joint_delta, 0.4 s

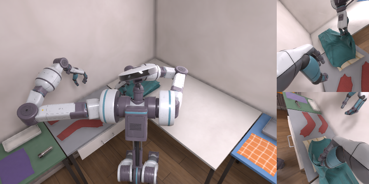R joints 113 16 -75 131 79 -81 27, 398 170 182, -1 -18 -98, 8 98 -18, 0, tips 18 50 154, 33 60 154, 6 65 155. L joints 104 115 -55 123 122 -74 -31, 409 525 308, -7 7 -99, -74 67 10, 40, tips 21 -28 153, 30 -88 154, 6 -88 154. Torso joints 370. Base. Camera -788 -133 1292, 74 10 -66, 9 -99 -5

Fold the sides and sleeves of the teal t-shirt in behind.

R501498499501492496524500t506529489i495484493m500491496 L503504496497507500493501t499501500m500499499 B500500500
